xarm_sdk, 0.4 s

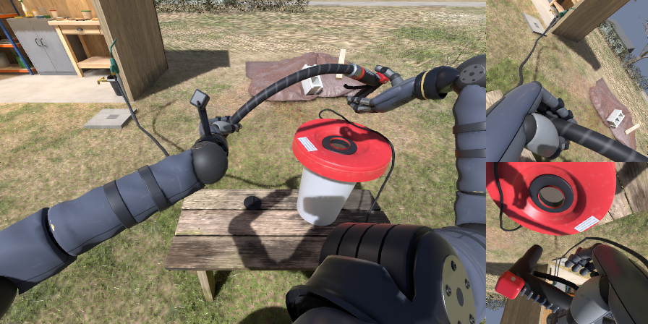R 280 -712 1023, 89 -45 11, 25 26 -93, 75, tips 15 1 124, 21 92 126, 4 92 125, -12 93 121, -27 91 108. L 479 -388 961, 12 -98 -13, -96 -15 23, 2, tips 1 -32 122, 21 -47 123, 3 -51 125, -11 -69 121, -20 -98 103. Head -45 39. Camera 114 -63 1220, 55 -55 -63, -70 -71 0
right.set_servo_cartesian([279.9, -712.4, 1023.1, -83.3, 19.8, -114.6])
right.set_gripper_position(668)
right.move_thumb(15.0, 1.5, 124.3)
right.move_index(21.0, 91.7, 125.5)
right.move_middle(3.9, 92.0, 125.4)
right.move_ring(-12.4, 92.7, 121.5)
right.move_little(-27.1, 91.3, 108.4)
left.set_servo_cartesian([478.7, -387.7, 961.3, 119.9, -74.9, -21.8])
left.set_gripper_position(16)
left.move_thumb(0.5, -32.0, 121.9)
left.move_index(20.6, -46.7, 122.8)
left.move_middle(3.0, -50.9, 125.2)
left.move_ring(-10.8, -69.5, 120.9)
left.move_little(-19.6, -98.4, 103.2)
head.move(-44.8, 39.0)

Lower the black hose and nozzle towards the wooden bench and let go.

right.set_servo_cartesian([230.0, -670.2, 1046.1, -80.2, 17.6, -110.6])
right.set_gripper_position(670)
right.move_thumb(15.1, 1.1, 124.3)
right.move_index(20.9, 92.0, 125.5)
right.move_middle(4.0, 92.3, 125.4)
right.move_ring(-12.4, 93.0, 121.4)
right.move_little(-28.0, 94.4, 107.7)
left.set_servo_cartesian([482.7, -368.9, 971.6, 112.3, -70.1, -13.4])
left.set_gripper_position(0)
left.move_thumb(21.1, -79.8, 97.7)
left.move_index(19.4, -28.7, 112.9)
left.move_middle(5.2, -35.8, 117.4)
left.move_ring(-12.2, -63.3, 120.1)
left.move_little(-27.1, -81.2, 109.3)
